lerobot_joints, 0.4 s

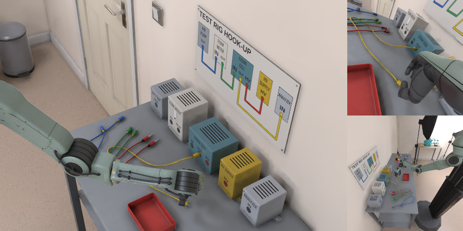R joints 50 42 50 37 -93 -84, 572 -393 41, -4 5 -100, 80 60 0, 11, tips 22 35 129, 24 78 131, 8 52 89, -13 48 79. Torso joints 732. Base. Camera -99 -1202 1366, 45 59 -67, 80 -60 1
{"j1.pos": 50.0, "j2.pos": 42.4, "j3.pos": 50.0, "j4.pos": 37.2, "j5.pos": -93.0, "j6.pos": -83.9, "grip.pos": 9, "thumb_x.pos": 22.0, "thumb_y.pos": 35.1, "thumb_z.pos": 128.6, "index_x.pos": 23.5, "index_y.pos": 77.9, "index_z.pos": 130.7, "middle_x.pos": 8.0, "middle_y.pos": 52.2, "middle_z.pos": 89.1, "ring_x.pos": -13.3, "ring_y.pos": 48.3, "ring_z.pos": 79.5, "t1.pos": 731.7, "forward.pos": 0.0, "left.pos": 0.0, "turn_left.pos": 0.0}

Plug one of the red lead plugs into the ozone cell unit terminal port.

{"j1.pos": 47.7, "j2.pos": 32.5, "j3.pos": 72.2, "j4.pos": 36.0, "j5.pos": -93.2, "j6.pos": -60.2, "grip.pos": 29, "thumb_x.pos": 19.5, "thumb_y.pos": 18.5, "thumb_z.pos": 136.0, "index_x.pos": 20.7, "index_y.pos": 92.7, "index_z.pos": 136.8, "middle_x.pos": 8.0, "middle_y.pos": 52.7, "middle_z.pos": 88.6, "ring_x.pos": -13.3, "ring_y.pos": 48.6, "ring_z.pos": 79.5, "t1.pos": 731.6, "forward.pos": 0.0, "left.pos": 0.0, "turn_left.pos": 0.0}
